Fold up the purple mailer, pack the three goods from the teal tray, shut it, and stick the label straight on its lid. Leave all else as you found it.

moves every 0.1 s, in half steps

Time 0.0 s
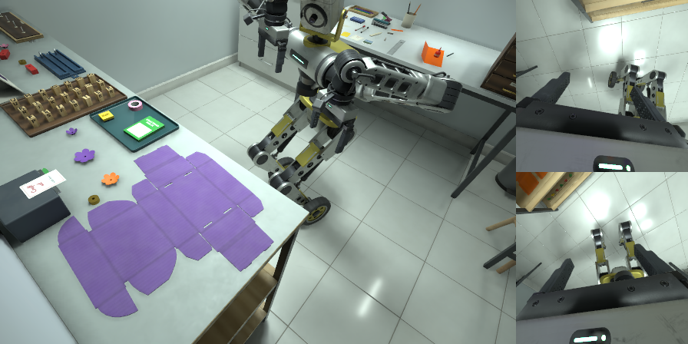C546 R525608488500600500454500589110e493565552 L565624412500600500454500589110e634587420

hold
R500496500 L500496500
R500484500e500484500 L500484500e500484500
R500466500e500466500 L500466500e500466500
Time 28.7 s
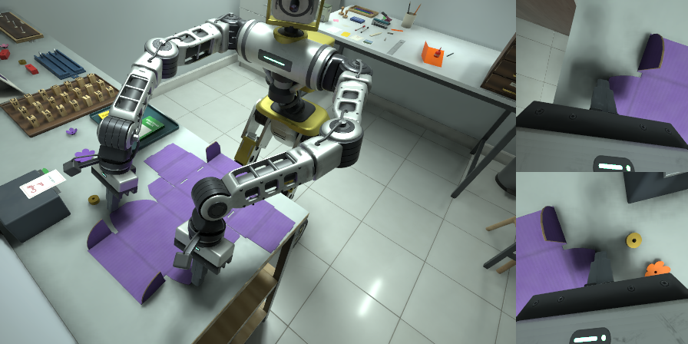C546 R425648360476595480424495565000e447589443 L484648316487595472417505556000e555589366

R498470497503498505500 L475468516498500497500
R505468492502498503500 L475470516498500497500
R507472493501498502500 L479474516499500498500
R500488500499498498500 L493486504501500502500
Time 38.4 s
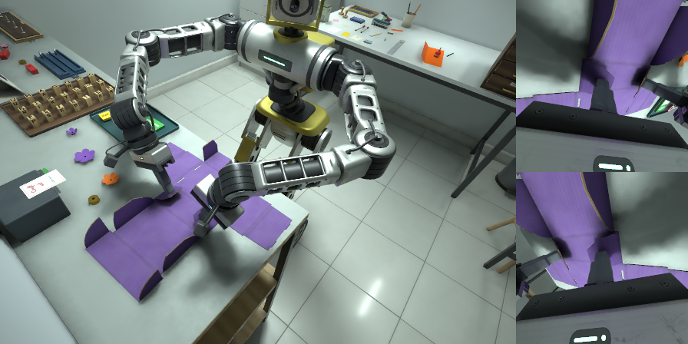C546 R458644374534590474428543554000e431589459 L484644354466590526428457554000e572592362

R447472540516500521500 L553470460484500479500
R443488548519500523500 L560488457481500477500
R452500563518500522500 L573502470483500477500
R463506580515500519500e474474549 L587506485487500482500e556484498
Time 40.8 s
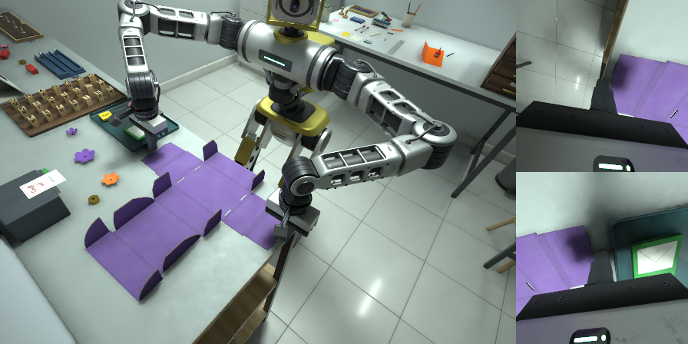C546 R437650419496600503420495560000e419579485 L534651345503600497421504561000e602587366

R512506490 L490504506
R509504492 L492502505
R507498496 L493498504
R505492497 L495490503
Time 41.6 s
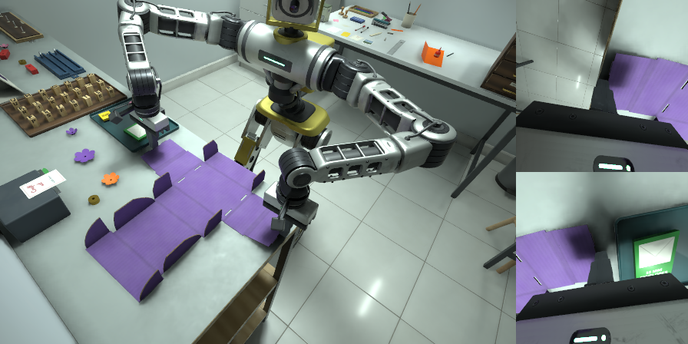C546 R439646418495600504420494560000e420577483 L533645346505600497420506560000e600585365

R519466485 L481468515
R520472483498500497500 L479472516502502503500
R520480483 L479480516503502505500
R519488485493498493500 L482488513506500506500
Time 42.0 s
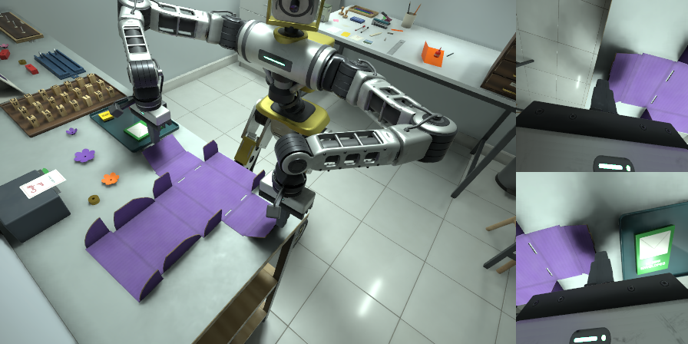C546 R441639415496600504421494561000e421575481 L530639348504600497420505560000e598581365

R512494490492498491500 L488494510507500507500
R497500502 L503500498
R482502513 L519502485503502505500
R474502519497500495500 L527502478503502505500
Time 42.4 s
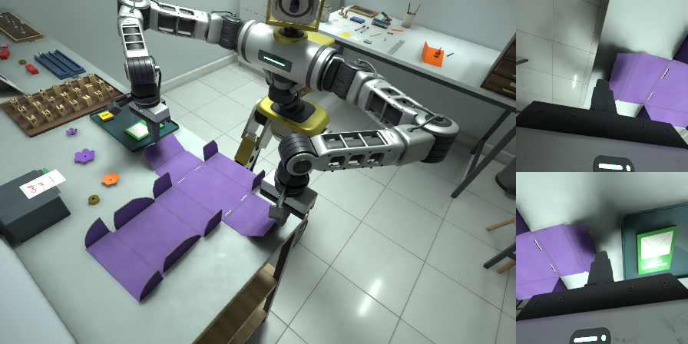C546 R441638416499600501420499560000e420575484 L531639348500600500420500561000e601582366

R479498516494500494500 L526500486504500507500
R509488485499500498500 L523496526507500507500
R545478451503500505500e523476436 L522490569507500507500
R568480431 L516492585
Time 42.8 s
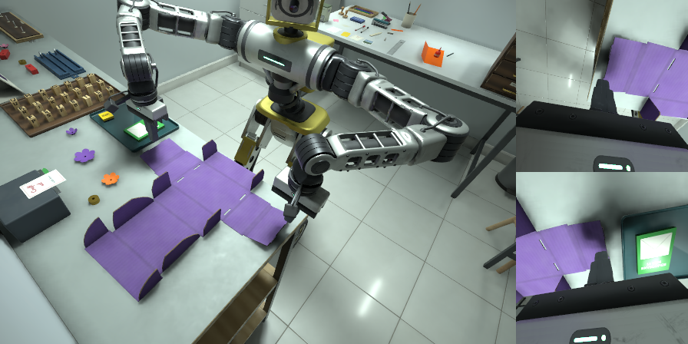C546 R443636413500600500420500560000e421574482 L536638353495600504421494561000e609584368

R574492430502500503500 L506500584502500503500
R575500431 L497504582
R578502432 L496504580503500501500
R578500432500500500500 L496504580503500501500e497494499
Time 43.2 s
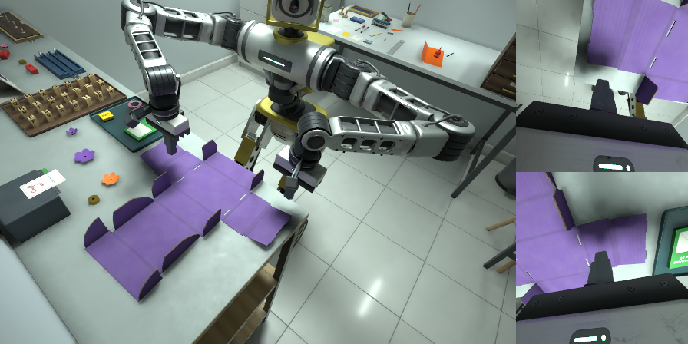C546 R459635398499600501420498560000e430573463 L536638370493600505421492561000e612584370

R575502431501500502500 L495506581e493490497
R574506434 L491506584502500503500
R569514440 L484510583
R547532458 L462518578
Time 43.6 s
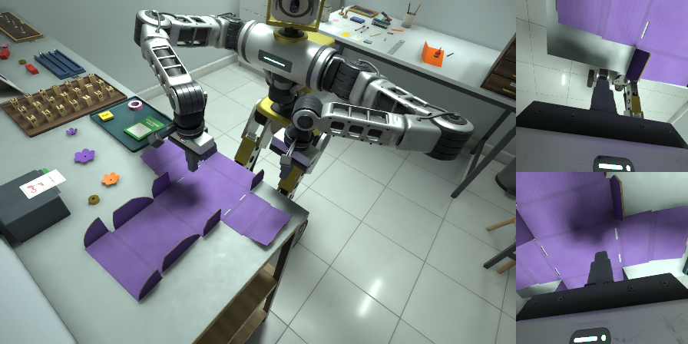C546 R473636386498600502420497560000e444575448 L534639386492600505421490560000e608583368

R521544477 L446524567
R505534492 L460518542
L485506514
hold
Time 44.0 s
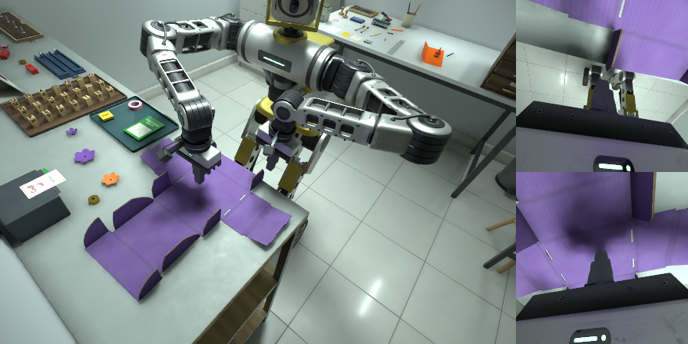C546 R478643382498600502420497560000e447578445 L526643397492600506421490561000e596582364

R500500500
hold
hold
R498508501500502500540 L498516497
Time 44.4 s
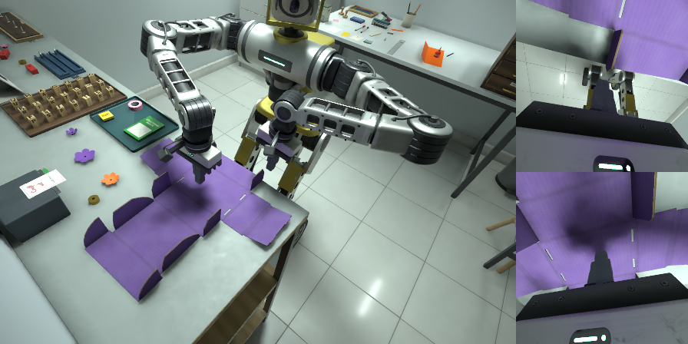C546 R478643382498600502420497560000e447578445 L526643397492599506421490560000e596582365

R496518500500502500540 L496530493
R496524500500502500540e498504501 L495524492
R498524501500500500540 L494508494
R500526500500500500535 L494500494
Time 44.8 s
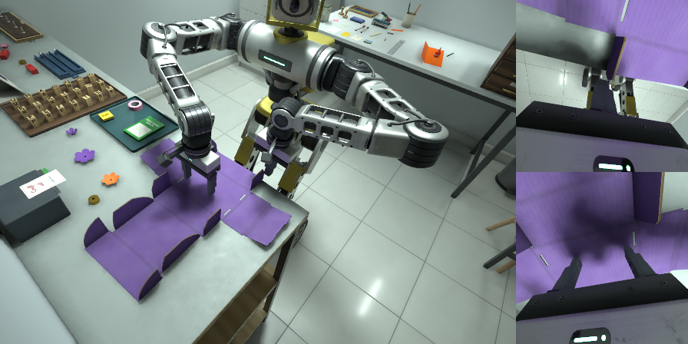C546 R477648382498600502421497561084e446579445 L525647396492599506421490560000e595584364

R500528500 L493500493
R500526500 L495498492
R500528500 L495500492
R500528500 L494500490
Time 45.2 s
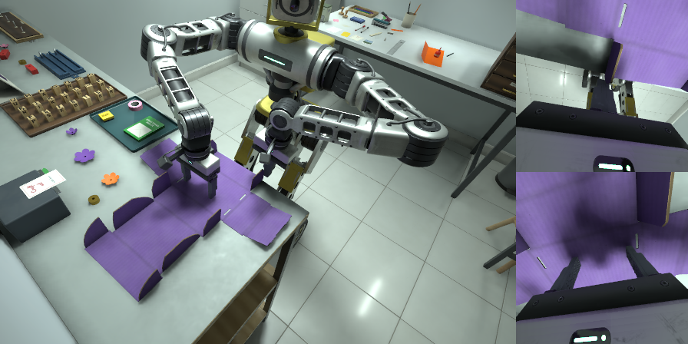C546 R477650382499600500421499561083e446581445 L524646395492599506421490561000e595584364

L492498491
L491490489
L490482485501500502500
R499528503 L488476481
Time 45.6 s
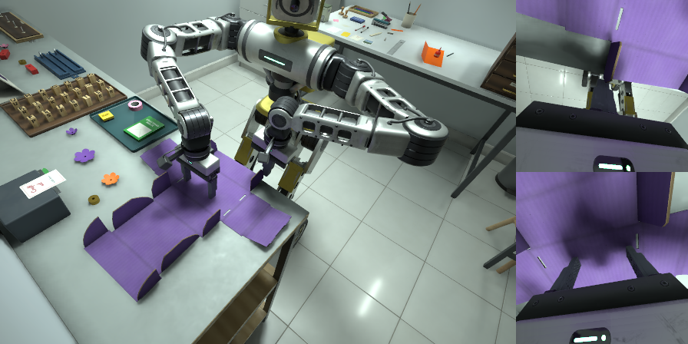C546 R477650381500600500421500561083e446581445 L523645394492599507421489561000e594584364

L483470477e492480503
L477468472
L473470465
L470478460
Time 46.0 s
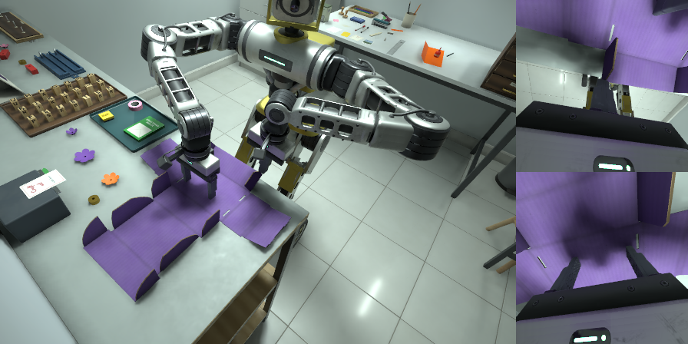C546 R477650381499600499421500562083e446582445 L519637389492599508421489561000e593580364

L468484456
L468494456
L469502458
L473510460499500498500
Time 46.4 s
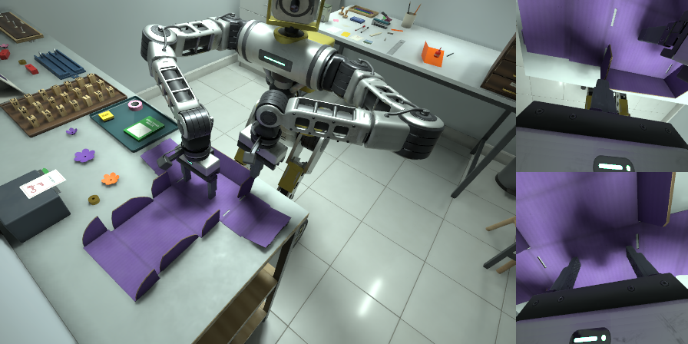C546 R477650381499600499421500562083e446581445 L513634381491599507421489561000e589579364

L475512464
L479512471
L482512476
L488512481
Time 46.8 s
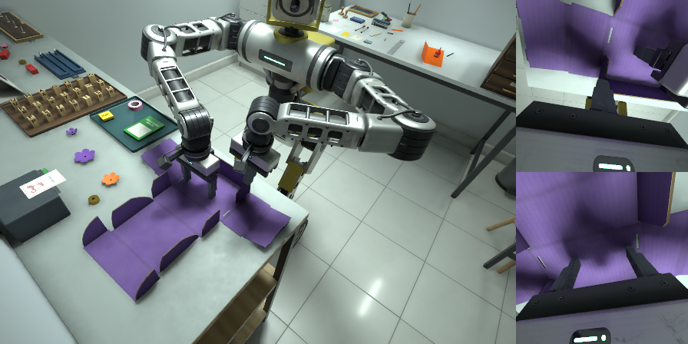C546 R477650381499600499421500562083e446581445 L509635376492599507421489561000e585580363

L491512486
hold
hold
hold
L502504499
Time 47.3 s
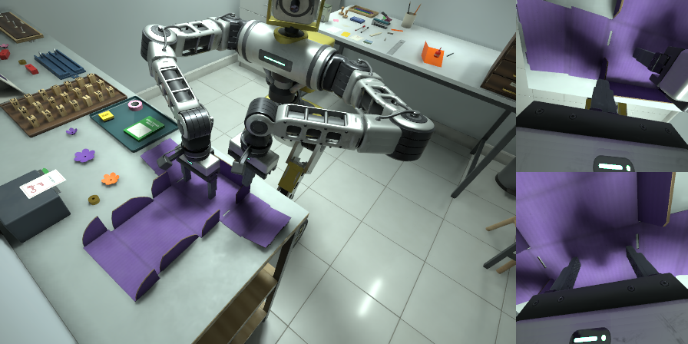C546 R477650381499600499421500562083e446581445 L509635375492599507421489561000e585580363

L504494502
L505478504
L498464497498500501500e502478503
L471462466493500504500e483476503
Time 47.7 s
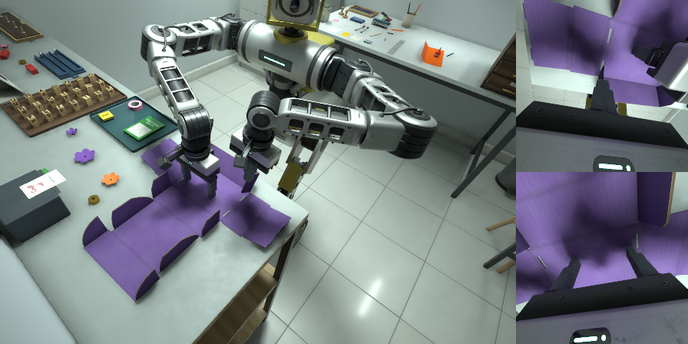C546 R477650381499600500421500562083e446581445 L509631376492599506421489561000e585578363

L444470434485500507500e462478503
L428490413479498508500
L422504407476498511500
L420514404472498513500
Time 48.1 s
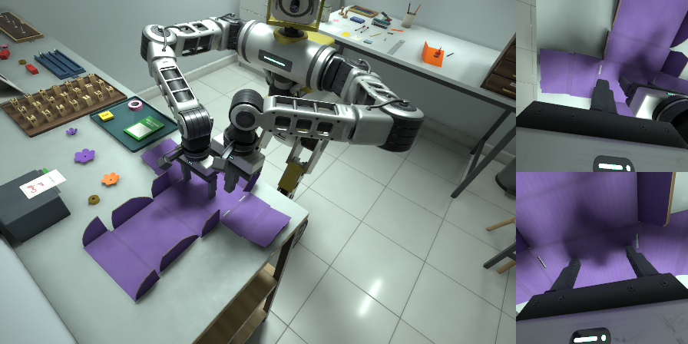C546 R477650381499600500421500562083e446581445 L496627360486599493421493561000e576575364

L419516405474498514500
L420516404474500514500
L421518405472500513500
L425532410476498511500
